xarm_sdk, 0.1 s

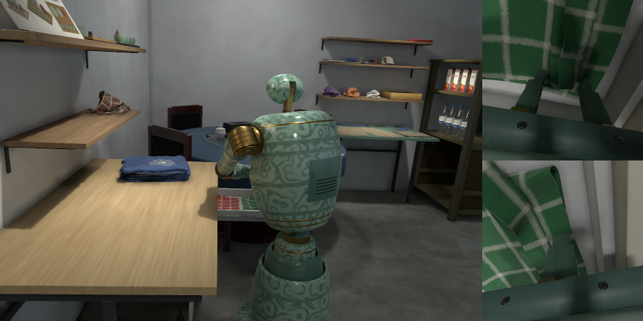R 421 -225 640, 1 2 -100, -56 -83 -2, 0. L 337 -127 649, 0 0 -100, -56 -83 0, 44. Base. Camera -1012 1104 1397, 77 -59 -26, -60 -80 5
right.set_servo_cartesian([421.2, -225.2, 639.5, -179.1, 0.3, -34.3])
right.set_gripper_position(0)
left.set_servo_cartesian([337.0, -126.5, 649.0, -179.8, 0.0, -33.8])
left.set_gripper_position(339)
base.move(0.0, 0.0, 0.0)

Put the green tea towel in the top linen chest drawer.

right.set_servo_cartesian([421.6, -225.2, 632.8, -178.9, 0.2, -34.3])
left.set_servo_cartesian([337.0, -126.7, 642.1, -179.8, -0.1, -33.8])
base.move(0.1, 0.1, 0.0)
